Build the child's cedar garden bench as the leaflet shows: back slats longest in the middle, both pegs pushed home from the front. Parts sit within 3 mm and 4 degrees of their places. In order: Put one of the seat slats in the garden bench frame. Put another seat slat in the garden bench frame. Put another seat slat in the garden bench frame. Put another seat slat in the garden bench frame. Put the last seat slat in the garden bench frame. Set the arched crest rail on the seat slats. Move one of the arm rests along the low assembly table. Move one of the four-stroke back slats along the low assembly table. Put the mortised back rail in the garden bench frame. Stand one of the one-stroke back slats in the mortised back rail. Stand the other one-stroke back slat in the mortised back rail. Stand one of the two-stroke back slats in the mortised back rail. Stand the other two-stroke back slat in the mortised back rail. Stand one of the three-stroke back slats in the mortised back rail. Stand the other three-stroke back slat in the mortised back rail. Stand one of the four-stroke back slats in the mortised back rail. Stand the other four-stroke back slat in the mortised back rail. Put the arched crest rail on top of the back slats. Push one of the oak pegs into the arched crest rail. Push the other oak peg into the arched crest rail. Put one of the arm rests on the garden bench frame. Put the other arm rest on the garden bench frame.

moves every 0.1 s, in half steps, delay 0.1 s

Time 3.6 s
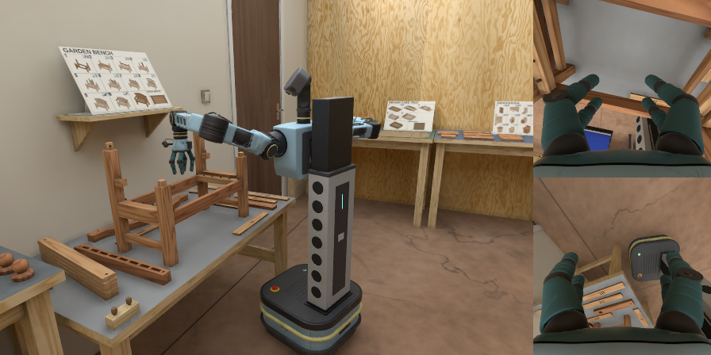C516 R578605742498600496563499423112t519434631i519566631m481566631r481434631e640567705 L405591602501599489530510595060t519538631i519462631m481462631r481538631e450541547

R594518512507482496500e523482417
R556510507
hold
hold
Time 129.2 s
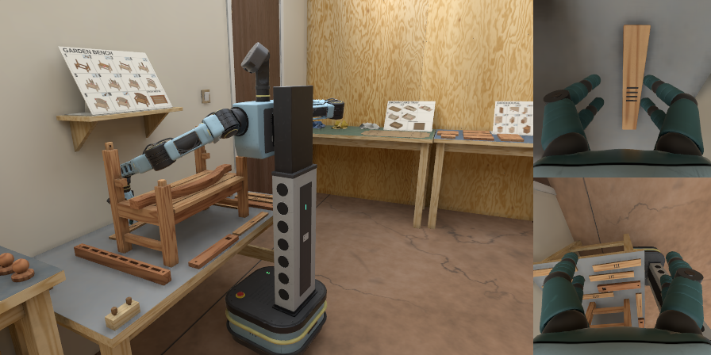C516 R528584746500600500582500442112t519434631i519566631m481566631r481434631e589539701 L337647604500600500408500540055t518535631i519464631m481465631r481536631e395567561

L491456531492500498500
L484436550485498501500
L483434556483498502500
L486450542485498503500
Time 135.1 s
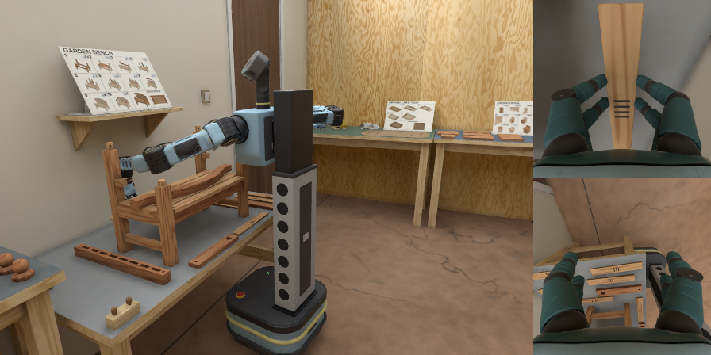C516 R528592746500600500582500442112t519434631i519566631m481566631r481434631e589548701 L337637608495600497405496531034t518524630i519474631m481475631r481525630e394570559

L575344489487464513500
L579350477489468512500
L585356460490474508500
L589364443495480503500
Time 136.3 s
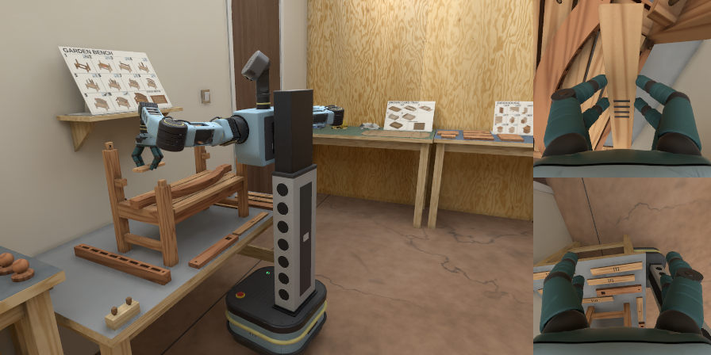C516 R528592746500600500582500442112t519434631i519566631m481566631r481434631e589548701 L376579580490599490401491510034t518524630i519474631m481475631r481525630e419542523

L560448426507510489500e603464462
L546460443e584464476
L529474464e554472488
R500500500 L514486483501502496500e526484496
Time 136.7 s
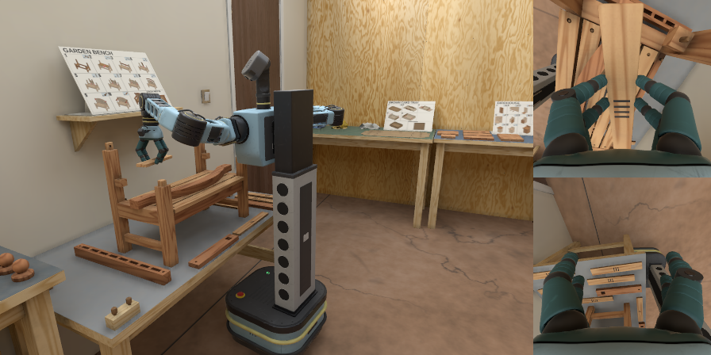C516 R528592746500600500582500442112t519434631i519566631m481566631r481434631e589548701 L385572569494600494401495515034t518524630i519474631m481475631r481525630e435537516

hold
hold
hold
hold
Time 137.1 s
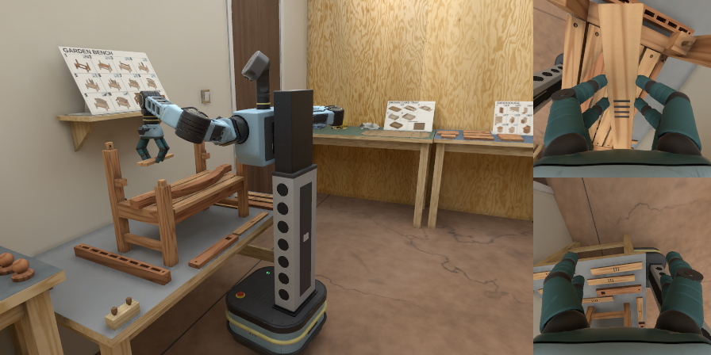C516 R528592746500600500582500442112t519434631i519566631m481566631r481434631e589548701 L386570567496600494401497515034t518524630i519474631m481475631r481525630e438535516

B500503501
B499514506
B499528512
B498543517
B497553521
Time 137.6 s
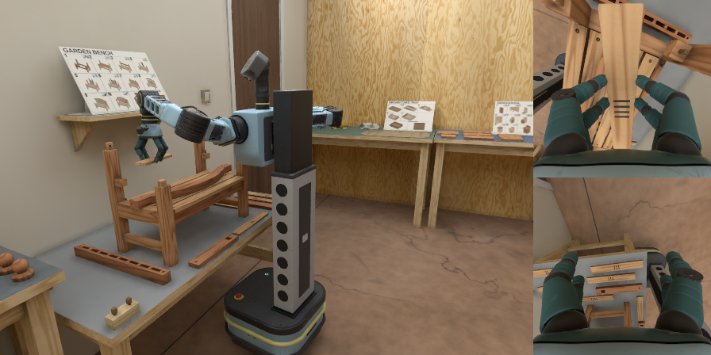C516 R524593743500600499582500443112t519434631i519566631m481566631r481434631e584548698 L385570563496600494401496514034t518524630i519474631m481475631r481525630e437535510

Lt500482494 B496560524
B496561526
B497559524
B497552521
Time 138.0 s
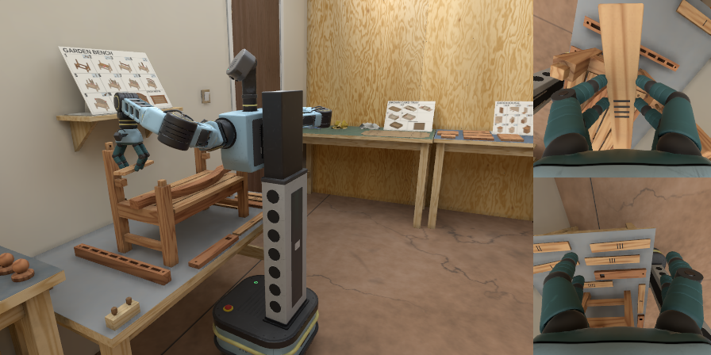C516 R503592723500600500586500449112t519434631i519566631m481566631r481434631e567548683 L376571533496600494400497507034t518524630i519474631m481475631r481525630e432535486

B498541517
B498527512
hold
hold
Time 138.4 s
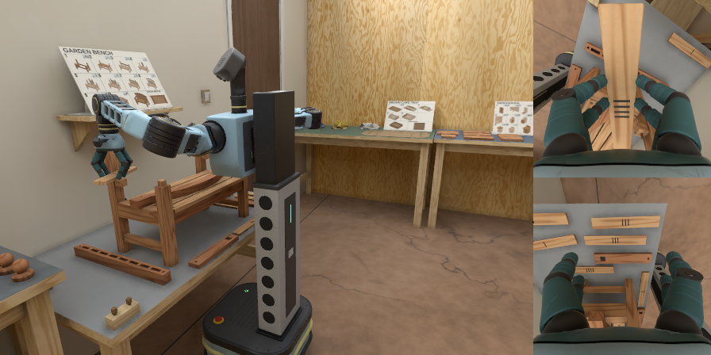C516 R488591707500600501588500453112t519434631i519566631m481566631r481434631e554548671 L371571511497600494400497502034t518524630i519474631m481475631r481525630e430535468

hold
hold
hold
hold
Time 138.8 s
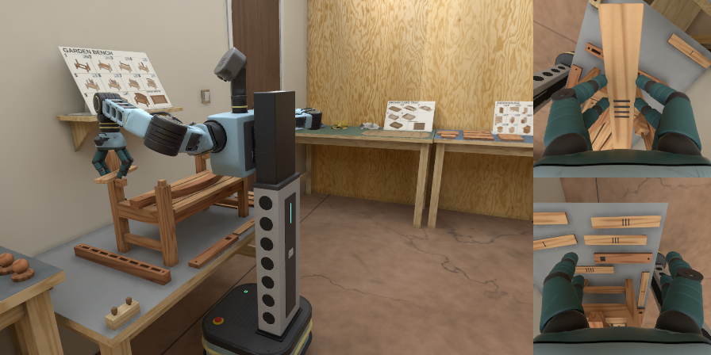C516 R488592708500600500589500453112t519434631i519566631m481566631r481434631e554548671 L372570512497600494400497502034t518524630i519474631m481475631r481525630e430535468

hold
hold
hold
hold
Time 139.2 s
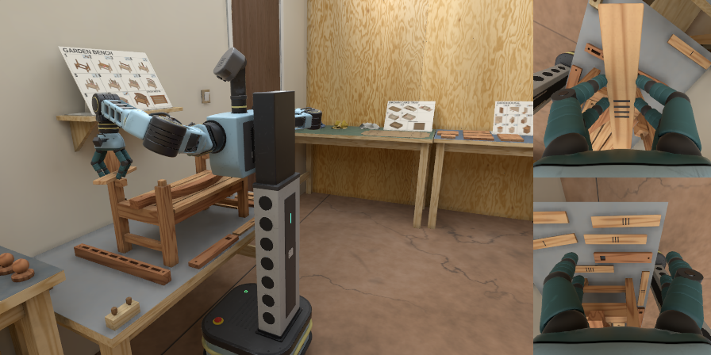C516 R488592707500600500589500454112t519434631i519566631m481566631r481434631e554548671 L371570512497600494400497502034t518524630i519474631m481475631r481525630e430535468

hold
L485514494501490496500
L468530488502482492500
L446550483505470489500
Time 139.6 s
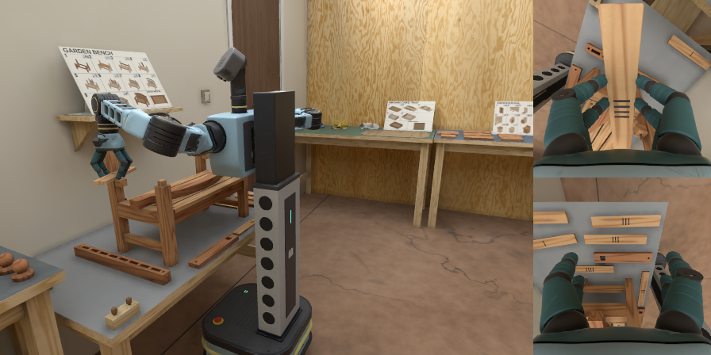C516 R488592707500600500589500453112t519434631i519566631m481566631r481434631e554548671 L370571511498600494400498500034t518524630i519474631m481475631r481525630e429535468

L431566478506462485500
L416586472506450483500
L402604469506440481500
L397622466506432481500
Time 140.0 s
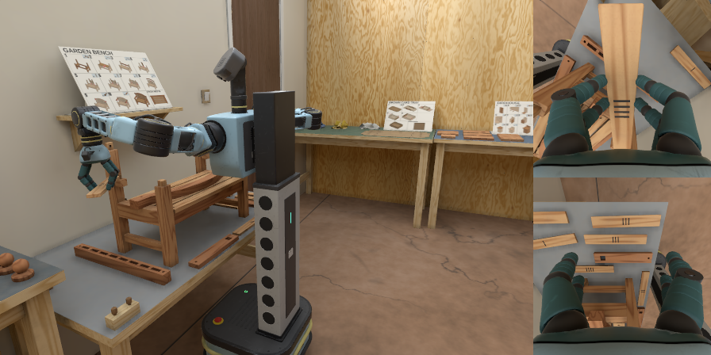C516 R488592707500600500589500453112t519434631i519566631m481566631r481434631e554548671 L360581508507600498402507480034t518524630i519474631m481475631r481525630e422536469

L399636468506428483500
L410648473503428486500
L426656481499428494500
L454664493495432503500
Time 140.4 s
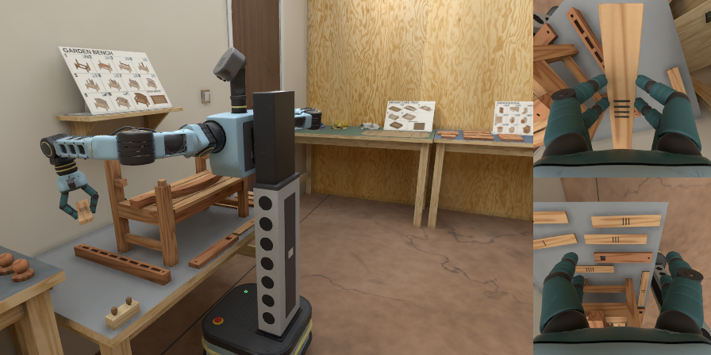C516 R488592707500600500589500453112t519434631i519566631m481566631r481434631e554548671 L345602504517598506418518446034t518524630i519474631m481475631r481525630e408543473

L480668506491438514500
L507668516487446520500
L522666521484454523500
L528654521487464522500
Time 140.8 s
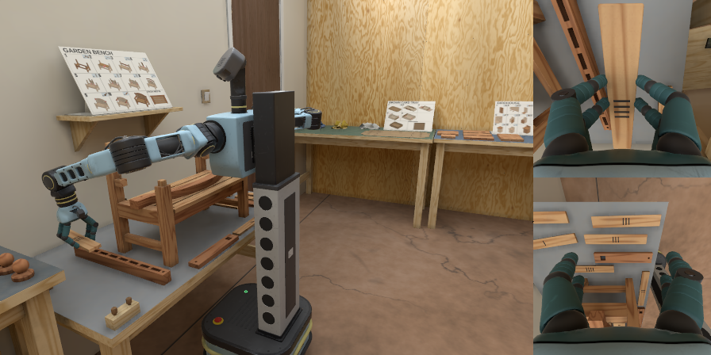C516 R488592707500600500589500453112t519434631i519566631m481566631r481434631e554548671 L341628505511599506439511422034t518524630i519474631m481475631r481525630e403548476

L525638518490472518500
L519614515495482513500
L512590509496490509500
L507558506499494506500
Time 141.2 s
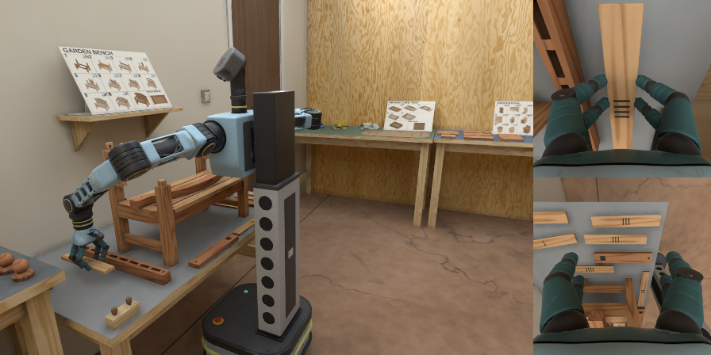C516 R488592707500600500589500453112t519434631i519566631m481566631r481434631e554548671 L344649507502600501450502413034t518524630i519474631m481475631r481525630e401553477

hold
L502510500
hold
hold
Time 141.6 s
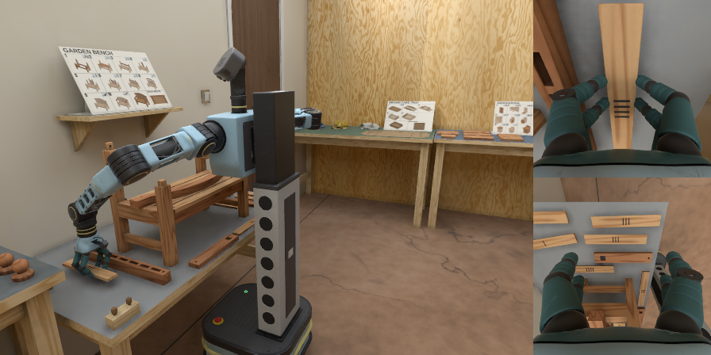C516 R488592707500600500589500453112t519434631i519566631m481566631r481434631e554548671 L344654508500600500452500412034t518524630i519474631m481475631r481525630e400556478

hold
L502514499
L502526499502502500500
L502534499
L502530499
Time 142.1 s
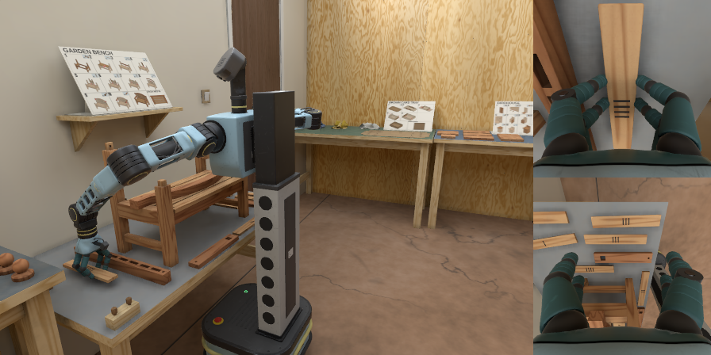C516 R488592707500600500589500453112t519434631i519566631m481566631r481434631e554548671 L344656508500600501452500412034t518524630i519474631m481475631r481525630e399556478

L502522499
L502516500
hold
hold
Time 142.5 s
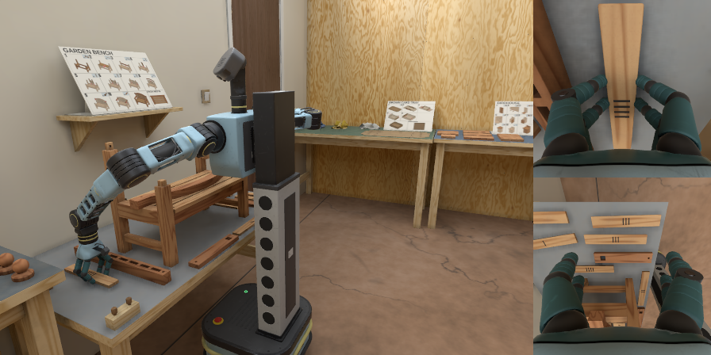C516 R488592707500600500589500453112t519434631i519566631m481566631r481434631e554548671 L345660507500600501451501413034t518524630i519474631m481475631r481525630e399559479

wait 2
Lt500487496i500524491m500525490r500477492
Lt500495499i500508498m500509498r500492498
Lt500501500i500499500m500499500r500501500
Lt500503500i500497500m500497500r500503500
Lt500505500i500495500m500495500r500505500
Lt500507500i500494500m500494500r500507500
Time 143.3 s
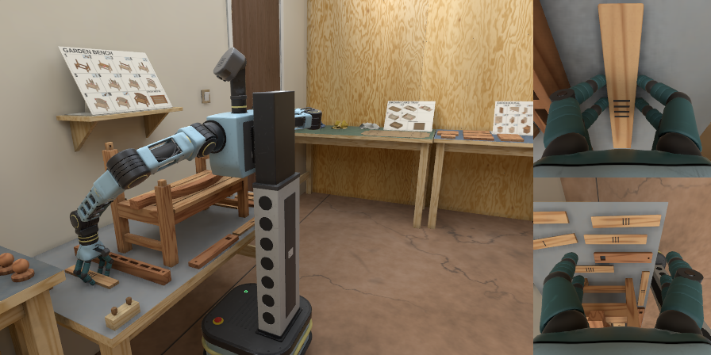C516 R488592707500600500589500453112t519434631i519566631m481566631r481434631e554548671 L345661507500600501451501413038t518526630i519472631m481472631r481527631e398559479

Li500496500
Lm500497500r500503500
L500496498
L502478499
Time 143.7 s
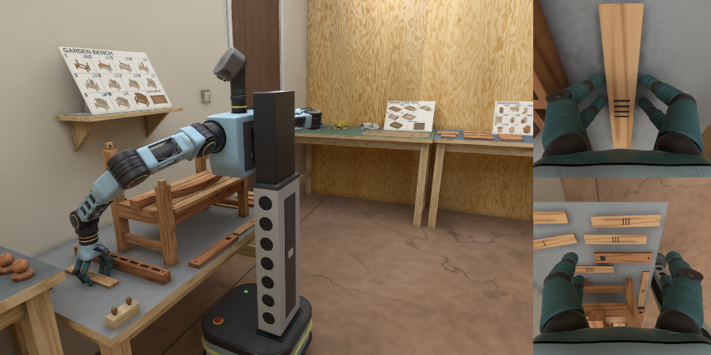C516 R488592707500600500589500453112t519434631i519566631m481566631r481434631e554548671 L345661507500600501451501413049t518533630i519467631m481467631r481533631e398559479

L502456500
L500434500
L499424498
L485446486
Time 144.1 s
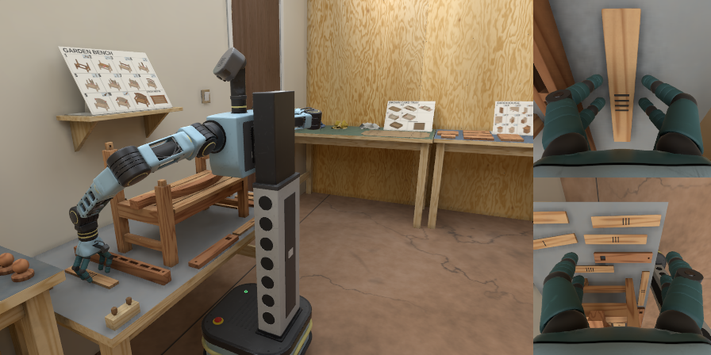C516 R488592707500600500589500453112t519434631i519566631m481566631r481434631e554548671 L345656507500600501451501413050t518533630i519467631m481467631r481533631e400556478

L472470479
L478476513
L492464560
L515444602498500500500
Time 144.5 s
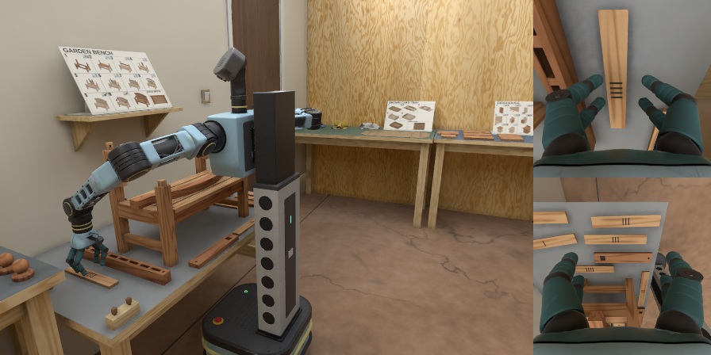C516 R488592707500600500589500454112t519434631i519566631m481566631r481434631e554548671 L342649506500600501451501413050t518533630i519467631m481467631r481533631e400554477

L529436622
L536446621
L534464609
L528494584
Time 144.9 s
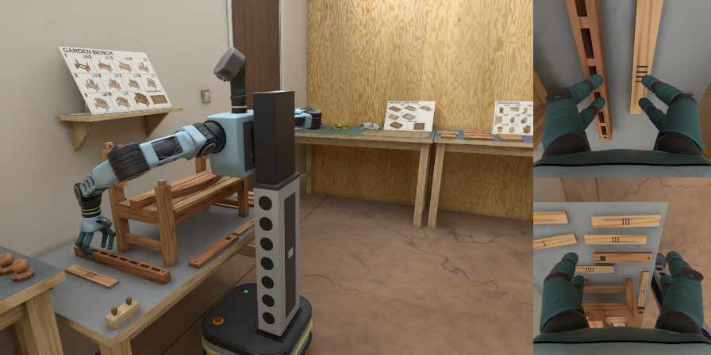C516 R488592707500600500589500453112t519434631i519566631m481566631r481434631e554548671 L345641522500600500451500413050t518533630i519467631m481467631r481533631e399554478

L519518558
L511524531
hold
L503506505
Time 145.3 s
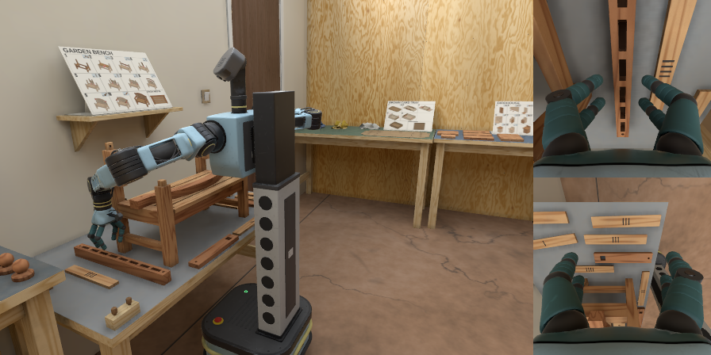C516 R488592707500600500589500454112t519434631i519566631m481566631r481434631e554548671 L348641533500600500451500413050t518533630i519467631m481467631r481533631e396558481

hold
hold
hold
L499524496e492502506
L498546491500498500500
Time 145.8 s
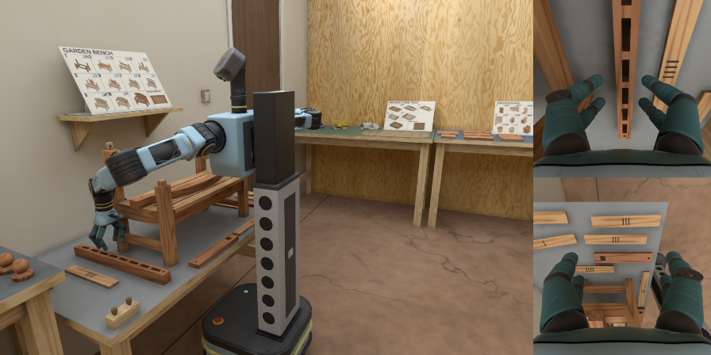C516 R488592707500600500589500453112t519434631i519566631m481566631r481434631e554548671 L348642534500600500451500413050t518533630i519467631m481467631r481533631e396559481

L498562489
L498562491
L499554494
L500544498
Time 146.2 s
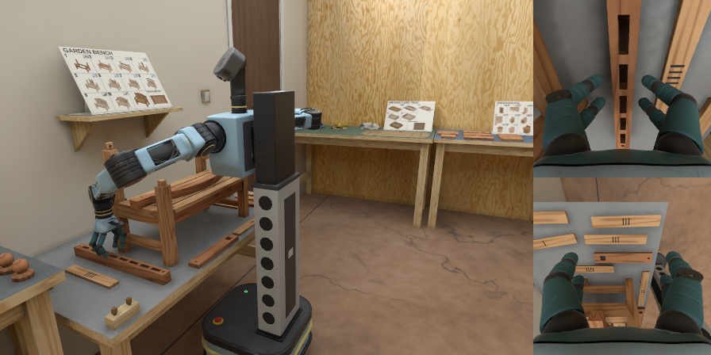C516 R488592707500600500589500453112t519434631i519566631m481566631r481434631e554548671 L348650533500600500452501412050t518533630i519467631m481467631r481533631e395561483

L502530499
hold
hold
hold
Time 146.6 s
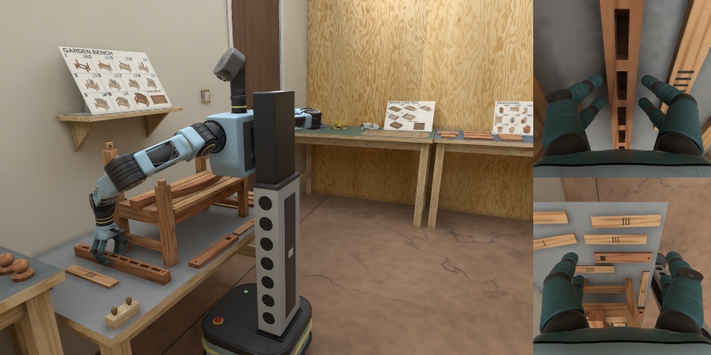C516 R488592707500600500589500453112t519434631i519566631m481566631r481434631e554548671 L348656532500600500452500412050t518533630i519467631m481467631r481533631e394563484

hold
Lt500495500i500506500m500506500r500495500
Lt500489500i500512500m500512500r500488500
Lt500489500m500512500
Lt500489500i500512500m500512500r500489500
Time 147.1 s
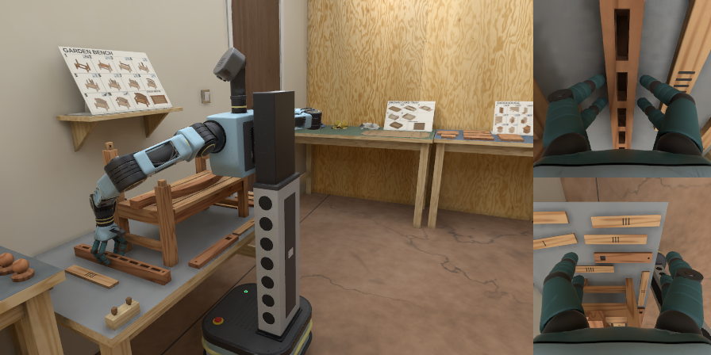C516 R488592707500600500589500453112t519434631i519566631m481566631r481434631e554548671 L348656532500600500452500412041t518528630i519472631m481471631r481529631e394563484

Lt500497499i500508498m500507498r500493498
Lt500486494i500526489m500525489r500476490
Lt500475488i500540477m500540477r500461478
Lt500472486i500542474m500542474r500458474
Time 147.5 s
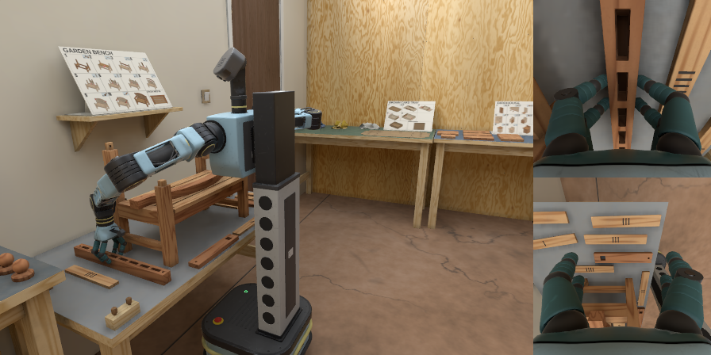C516 R488592707500600500589500453112t519434631i519566631m481566631r481434631e554548671 L348656532500600500452500412030t518523630i519477631m481477631r481524631e394563484

L502494500i500541475m500541475r500458475
L502474500t500473488
L498448500
L488420497
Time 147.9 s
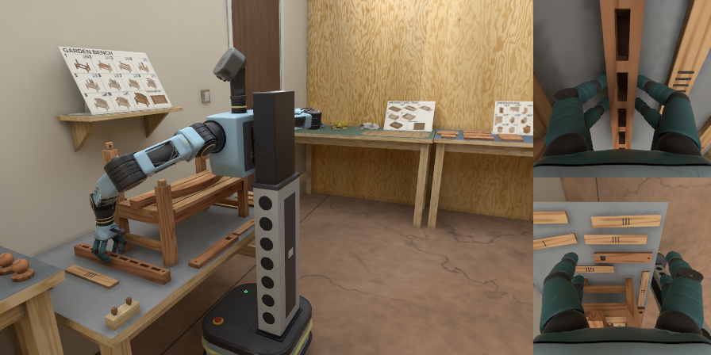C516 R488592707500600500589500453112t519434631i519566631m481566631r481434631e554548671 L348654533500600500452500412029t518523629i519477631m481478631r481523630e394563484

L473398494500504500500
L443382491502510499500
L415372486504518499500
L391370483506524499500
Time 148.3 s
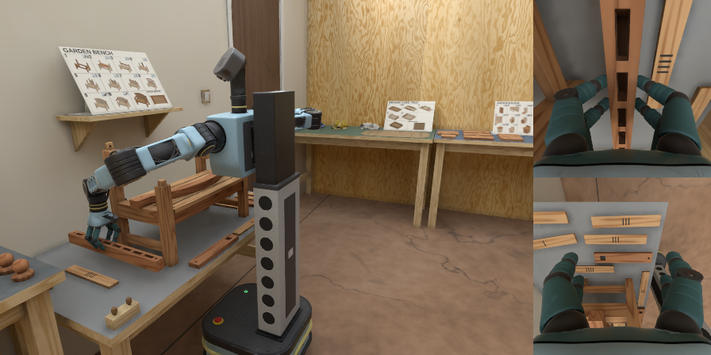C516 R488592707500600500589500453112t519434631i519566631m481566631r481434631e554548671 L343639532500600501450501414029t518523629i519477631m481478631r481523630e395558482

L381368483506528499500
L391360483506532499500
L409348487504536501500
L438334492501542502500
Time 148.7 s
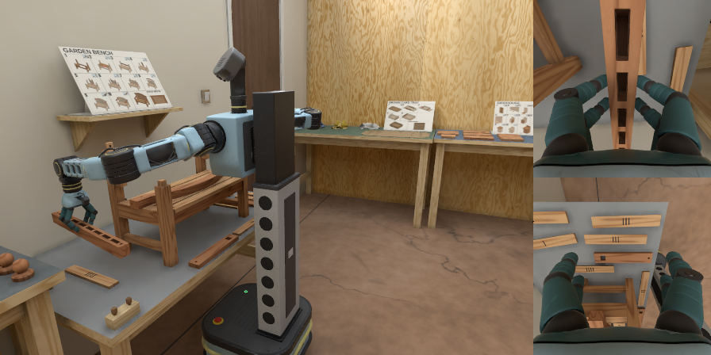C516 R488592707500600500589500453112t519434631i519566631m481566631r481434631e554548671 L325619529501600505437504422029t518523629i519477631m481478631r481523630e391558486

L464324496497546503500
L490320500495550505500
L506318501492550506500
L522326503492548506500
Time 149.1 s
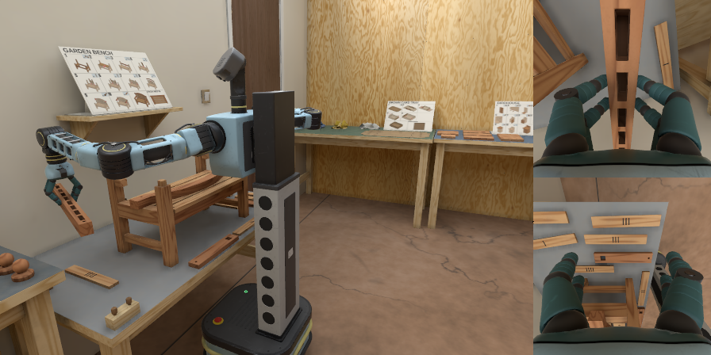C516 R488592707500600500589500454112t519434631i519566631m481566631r481434631e554548671 L319593528500600504420503440029t518523629i519477631m481478631r481523630e385555491

L532336505490544506500
L537354509491540504500
L539368511491538504500e506406501
L542380512493534503500e518396494
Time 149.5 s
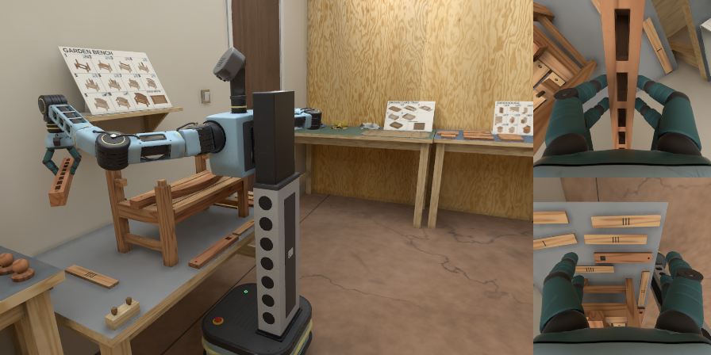C516 R488592707500600500589500453112t519434631i519566631m481566631r481434631e554548671 L323568529497600501408498460029t518523629i519477631m481478631r481523630e383548493

L548386515493534503500e526396494
L560386524495536503500e531396497
L575386538495540503500e537398500
L596392557495540503500e540404503
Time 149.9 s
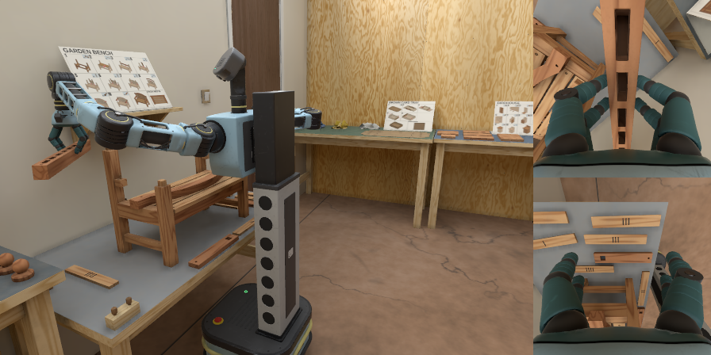C516 R488592707500600500589500453112t519434631i519566631m481566631r481434631e554548671 L330551533496600498402495479029t518523629i519477631m481478631r481523630e386533493

L614406576498542501500e540416505
L628434595500538498500e531436507
L633464607501534496500e520454511
L635494616503528495500e509466516
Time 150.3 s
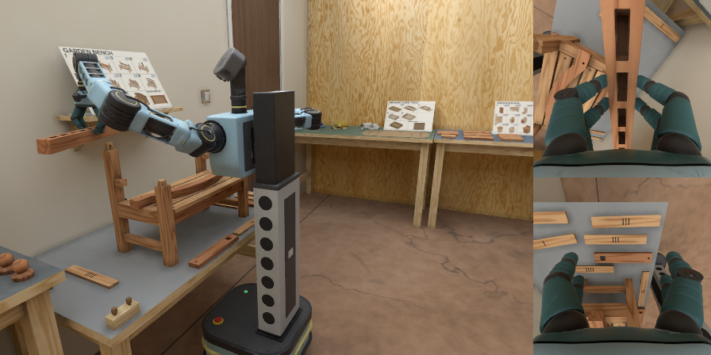C516 R488592707500600500589500453112t519434631i519566631m481566631r481434631e554548671 L347537544494600498400494500029t518523629i519477631m481478631r481523630e392519493

L633518619504524493500e501474521
L630536621506520491500e496474528
L628548622506518491500e492472535
L624558621506518491500e488470544
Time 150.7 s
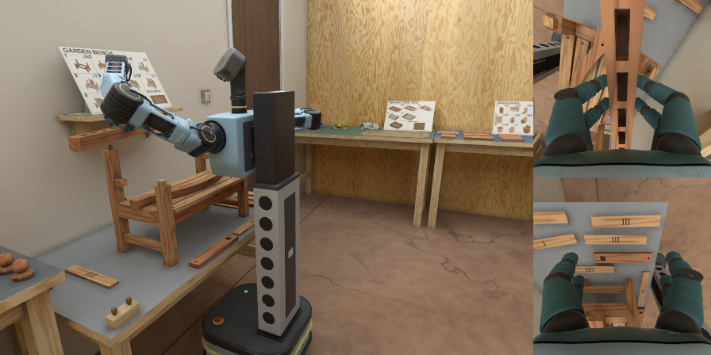C516 R488592707500600500589500454112t519434631i519566631m481566631r481434631e554548671 L366540563496600500401496513029t518523629i519477631m481478631r481523630e393514496

L622568621506518493500e484468558
L616578621506520493500e482466570
L610588620505520495500
L600598618503522495500
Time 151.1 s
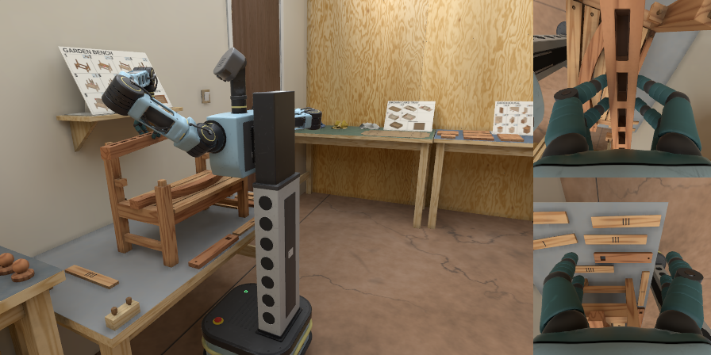C516 R488592708500600500589500453112t519434631i519566631m481566631r481434631e554548671 L384550581499600502403499522029t518523629i519477631m481478631r481523630e391509504

L591610613503522497500
L578624608500524498500
L562634605500526498500e473500635
L544640601500526500500
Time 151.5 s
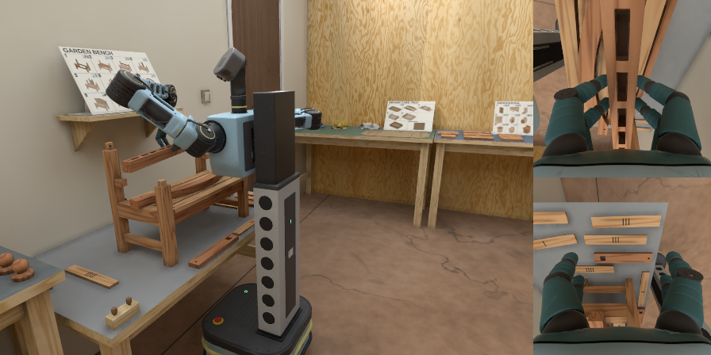C516 R488592708500600500589500454112t519434631i519566631m481566631r481434631e554548671 L397568599500600501406500533029t518523629i519477631m481478631r481523630e387505520

L524642598500524500500
L504630587500520500500
L487614575502514500500
L474588558502510500500
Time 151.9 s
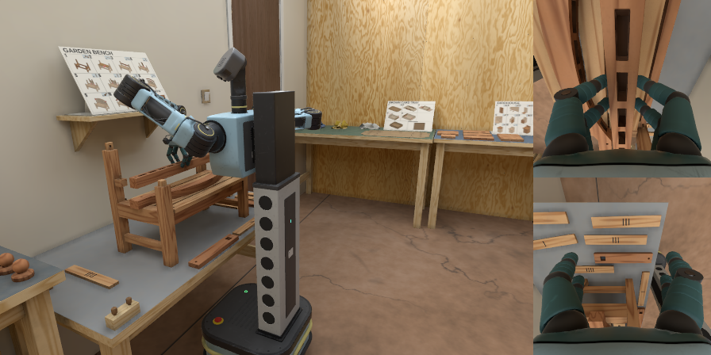C516 R488592708500600500589500454112t519434631i519566631m481566631r481434631e554548671 L400589614500600499410501544029t518523629i519477631m481478631r481523630e384508542

L470564542
L478538526
hold
L497506505t500474489i500542474
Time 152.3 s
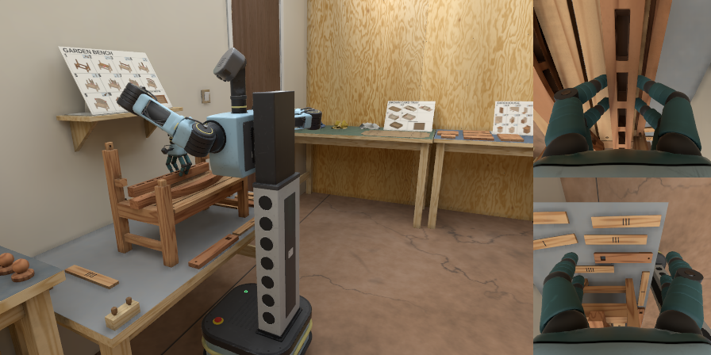C516 R488592708500600500589500454112t519434631i519566631m481566631r481434631e554548671 L396599620500600499412501547029t518523629i519477631m481478631r481523630e382514551

hold
hold
hold
L493498503
L482498508
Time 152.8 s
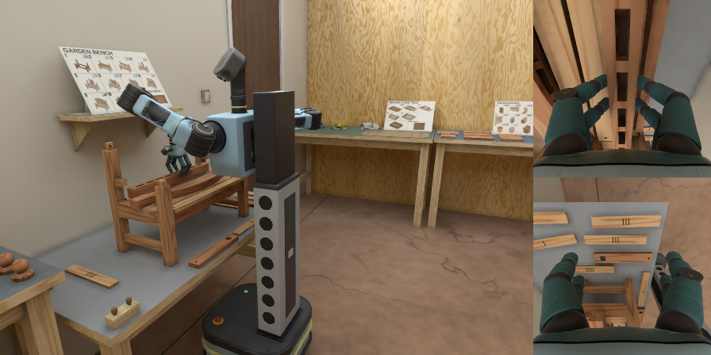C516 R488592708500600500589500453112t519434631i519566631m481566631r481434631e554548671 L396599621500600500412500547029t518523630i519478631m481478631r481523630e381515552

L470500514
L463502518500502500500
L459502519
L458502521
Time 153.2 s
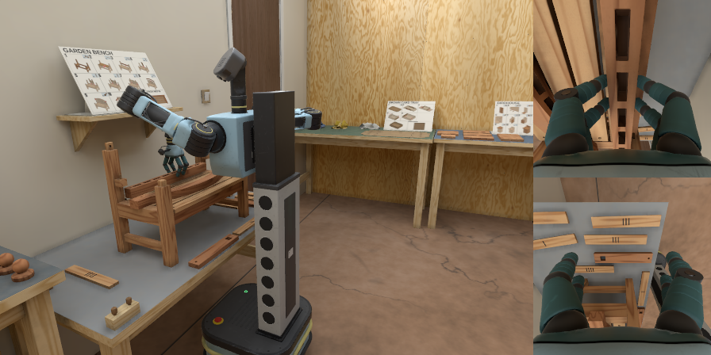C516 R488592708500600500589500453112t519434631i519566631m481566631r481434631e554548671 L391600623501600500412501548029t518523630i519478631m481478631r481523630e381516552

L461502518500500500500
L466502515
L477500509
hold
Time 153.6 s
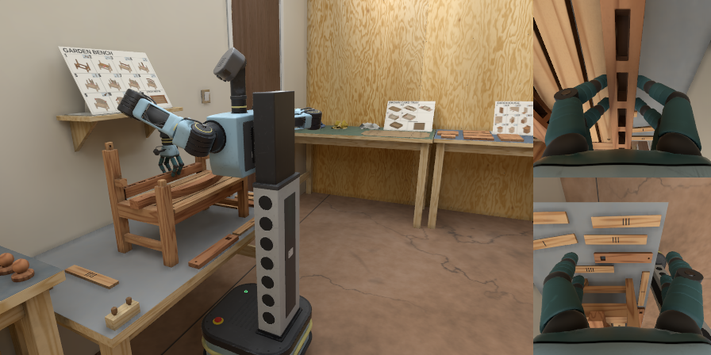C516 R488592708500600500589500454112t519434631i519566631m481566631r481434631e554548671 L385600626501600500412501548029t518523630i519478631m481478631r481523630e380519554

L496498501
hold
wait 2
L500500498
L500504498498500500500
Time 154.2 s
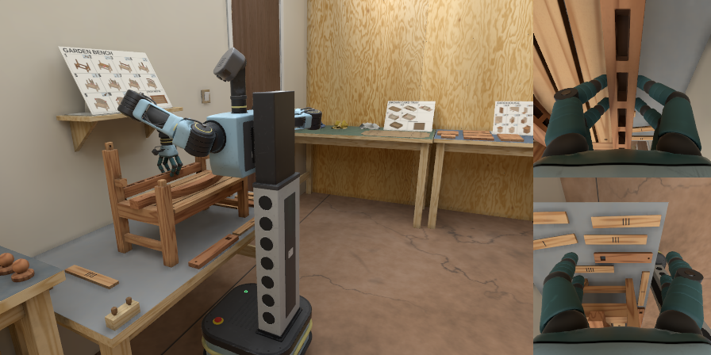C516 R488592708500600500589500453112t519434631i519566631m481566631r481434631e554548671 L384601627501600500412501548029t518523630i519478631m481478631r481523630e380520555

L501506496
L501510496
L501510496
L500512498
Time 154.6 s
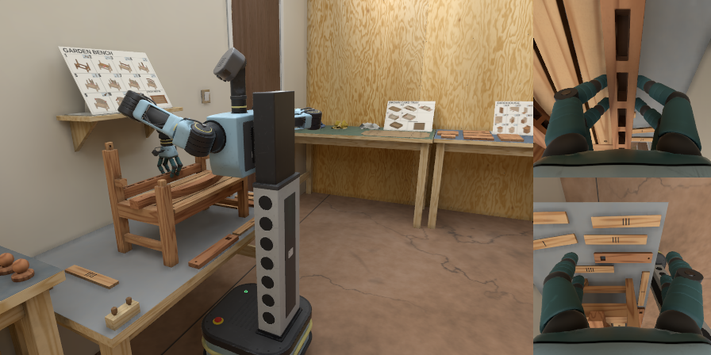C516 R488592708500600500589500453112t519434631i519566631m481566631r481434631e554548671 L384602627501600499412502548029t518523630i519478631m481478631r481523630e379520555

L500512498
L500512498
L500512498
L500510498
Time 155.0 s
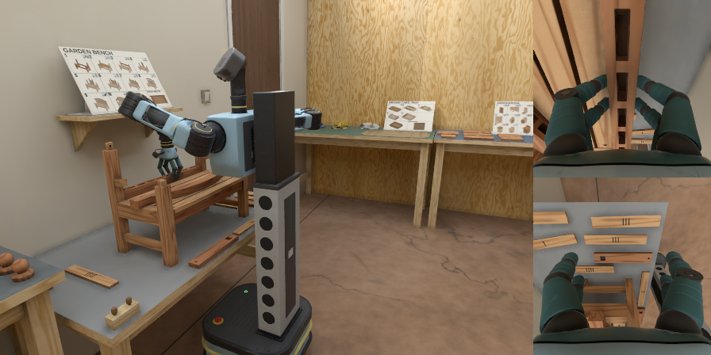C516 R488592708500600500589500453112t519434631i519566631m481566631r481434631e554548671 L384604627501600499412502548029t518523630i519478631m481478631r481523630e379521556

L500510498500500500500
L500510498
L500510498
hold
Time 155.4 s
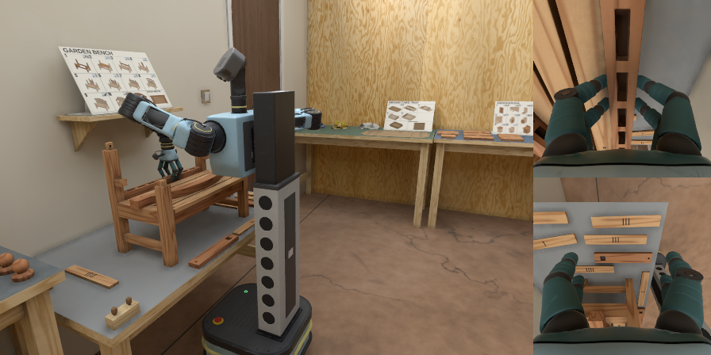C516 R488592708500600500589500453112t519434631i519566631m481566631r481434631e554548671 L384606627502600499412502548029t518523630i519478631m481478631r481523630e379522556

hold
hold
L500498498
hold
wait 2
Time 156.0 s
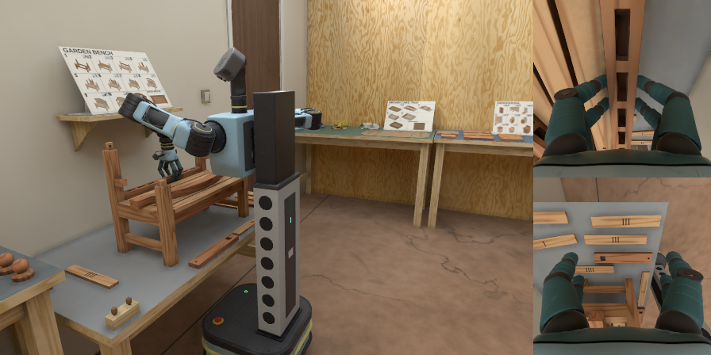C516 R488592708500600500589500453112t519434631i519566631m481566631r481434631e554548671 L384606627501600499412502548029t518523630i519477631m481478631r481523630e379522557

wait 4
Lt500476490i500540475m500540476r500460477
Lt500488496i500522491m500521492r500479492
Lt500501500i500499500m500499500r500501500
Lt500502500i500498500m500498500r500502500
Lt500504500i500496500m500496500r500504500
Lt500506500i500494500m500494500r500506500
Lt500506501i500494500m500493500r500506500
